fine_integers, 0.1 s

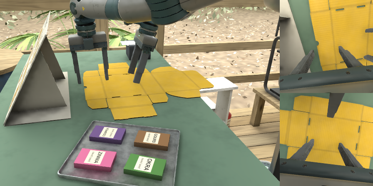R 593 67 50, 26 10 -96, 36 -93 0, 90. L 739 123 49, -7 -2 -100, -93 -36 7, 90. Base. Camera 440 1044 434, 12 -90 -42, -99 -14 1
59294,6672,4985,-30107,-5614,-4219,9002,73919,12321,4930,25436,-17459,-637,9002,0,0,0

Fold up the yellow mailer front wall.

59395,6711,3982,-30113,-5614,-4208,9002,73923,12324,4698,25437,-17462,-649,9002,-2,1,0
